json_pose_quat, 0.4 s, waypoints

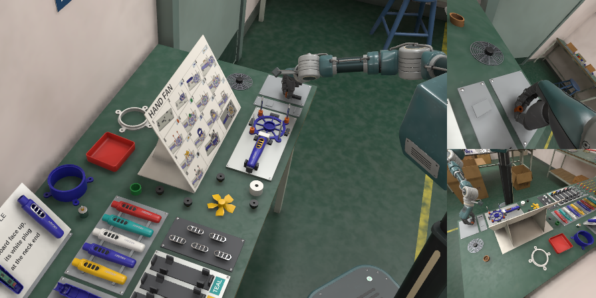R 679 -43 771, 0 0 -100, 93 -37 0, 7, tips 15 36 124, 24 58 125, 6 58 125, -10 40 64, -21 39 58. Base. Camera -401 962 1963, 57 -39 -72, -52 -85 5
{"arm": {"position": [0.679, -0.043, 0.771], "rotation": [0.002, 0.829, 0.559, 0.000], "gripper": 0.007, "thumb": [0.015, 0.036, 0.124], "index": [0.024, 0.058, 0.125], "middle": [0.006, 0.058, 0.125], "ring": [-0.010, 0.040, 0.064], "little": [-0.021, 0.039, 0.058]}, "base": [0.000, 0.000, 0.000]}

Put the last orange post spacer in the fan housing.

{"arm": {"position": [0.673, -0.037, 0.806], "rotation": [0.002, 0.828, 0.561, 0.001], "gripper": 0.000, "thumb": [0.016, 0.045, 0.122], "index": [0.023, 0.053, 0.123], "middle": [0.006, 0.054, 0.124], "ring": [-0.010, 0.041, 0.060], "little": [-0.021, 0.040, 0.054]}}
